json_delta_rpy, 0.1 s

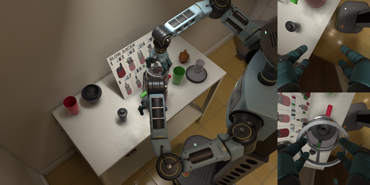R 497 -61 348, 0 1 -100, -99 16 0, 69, tips 19 -44 131, 19 41 131, -19 39 131, -19 -43 131. L 431 168 303, 0 0 -100, -100 -6 0, 71, tips 18 44 131, 19 -44 131, -19 -44 131, -19 44 131. Base. Camera 279 684 1337, 21 -49 -85, -91 -41 1

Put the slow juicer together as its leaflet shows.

{"right": {"position": {"x": -0.3, "y": 0.2, "z": -6.1}, "grip": 1.00}}
